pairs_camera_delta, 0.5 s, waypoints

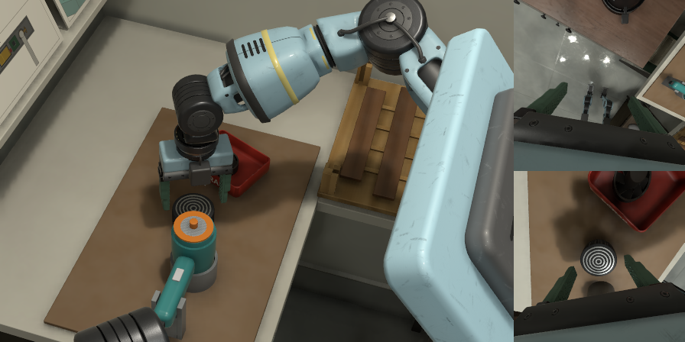R -104 45 1434, -7 69 72, 97 -12 21, 86. L -126 301 881, -7 68 73, 4 -73 69, 110. Base. Camera 1151, 7 -68 -73

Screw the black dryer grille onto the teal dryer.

R: position x=-5 y=+27 z=+26 | L: position x=+0 y=+0 z=+0 | base forward=+0 left=+0 turn_left=+0.0
